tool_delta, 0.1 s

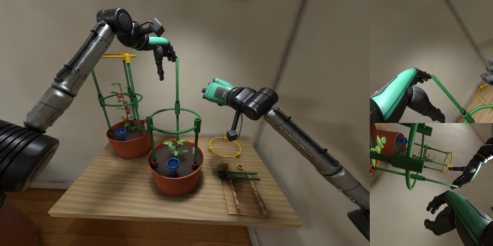R 118 164 506, 20 34 92, -91 -27 30, 20, tips 15 29 124, 24 64 126, 7 65 125, -10 40 65, -22 39 60. L -62 62 548, 25 87 44, -41 50 -76, 95, tips 15 9 124, 21 -101 126, 4 -102 125, -13 -103 122, -28 -101 104. Base. Head -4 19. Camera 575, 1 49 87, 100 -1 0

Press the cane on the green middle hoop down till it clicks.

R517453520504504513501t500500500i500500500m500500500r500500500l500500500 L534474524497497496499t500500500i500498500m500500500r500500500l500500500 B500500500 E500500
